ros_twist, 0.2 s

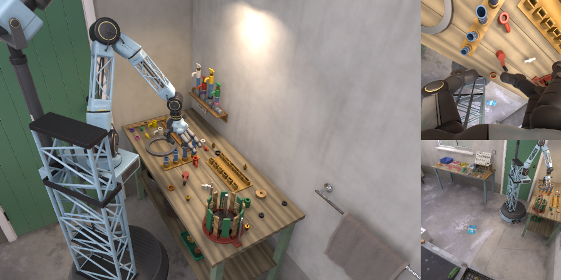R 428 -205 219, 0 -5 -100, -5 -100 5, 43, tips 0 -38 161, 30 123 157, 0 29 160, -30 125 157. Base. Camera -801 -874 1291, 75 29 -59, 39 -92 5

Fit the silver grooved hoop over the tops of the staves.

twist: {linear: {x: 0.111, y: 0.208, z: -0.054}, angular: {x: 0.00, y: -0.01, z: 0.02}}
gripper: {position: 0.041}
thumb: {thumb_x: 0.000, thumb_y: 0.011, thumb_z: -0.004}
index: {index_x: 0.000, index_y: 0.006, index_z: -0.004}
middle: {middle_x: 0.000, middle_y: 0.000, middle_z: 0.000}
ring: {ring_x: 0.000, ring_y: 0.000, ring_z: 0.000}
cmd_vel: {linear: {x: 0.000, y: 0.000}, angular: {z: 0.00}}
